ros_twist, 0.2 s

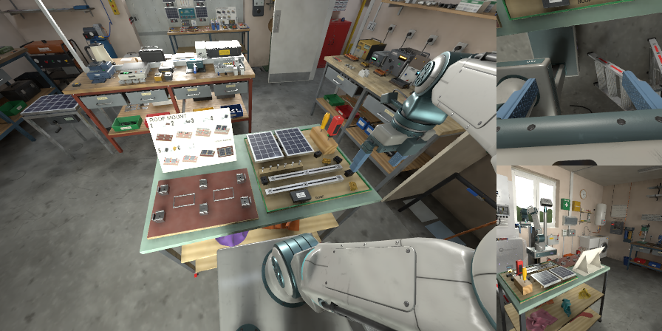R 237 -254 396, 0 0 -100, 0 -100 0, 110. Base. Camera 1 137 737, 64 -11 -76, -17 -99 0

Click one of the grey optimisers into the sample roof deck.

twist: {linear: {x: -0.002, y: -0.002, z: 0.000}, angular: {x: 0.00, y: 0.00, z: 0.00}}
gripper: {position: 0.110}
cmd_vel: {linear: {x: 0.081, y: 0.001}, angular: {z: 0.15}}
